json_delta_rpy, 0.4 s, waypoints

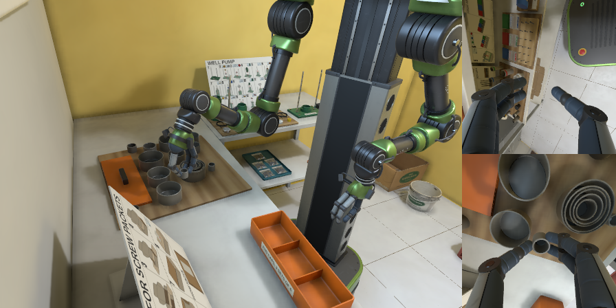R 545 -246 896, -1 0 -100, -98 -18 1, 19, tips 0 -17 144, 12 18 146, -12 19 146. L 218 184 779, 44 -11 -89, -86 22 -46, 40, tips 0 29 145, 12 -28 147, -12 -28 147. Base. Camera 1026 439 1450, -62 -60 -51, -71 70 4

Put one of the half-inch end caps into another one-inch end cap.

{"right": {"position": {"x": 144.5, "y": -1.0, "z": -0.9}, "rotation": {"roll": -0.2, "pitch": -0.4, "yaw": 0.9}, "grip": 0.03, "thumb": {"thumb_x": 0.0, "thumb_y": 9.5, "thumb_z": -3.5}, "index": {"index_x": 0.0, "index_y": -7.9, "index_z": -2.7}, "middle": {"middle_x": 0.0, "middle_y": -8.9, "middle_z": -2.9}}, "left": {"position": {"x": 0.4, "y": 0.0, "z": -0.2}, "rotation": {"roll": 0.0, "pitch": -0.1, "yaw": 0.0}, "thumb": {"thumb_x": 0.0, "thumb_y": 0.2, "thumb_z": 0.0}, "index": {"index_x": 0.0, "index_y": 0.3, "index_z": 0.1}, "middle": {"middle_x": 0.0, "middle_y": 0.3, "middle_z": 0.1}}, "base": {"forward": 0.1, "left": -0.1, "turn_left": 0.0}}
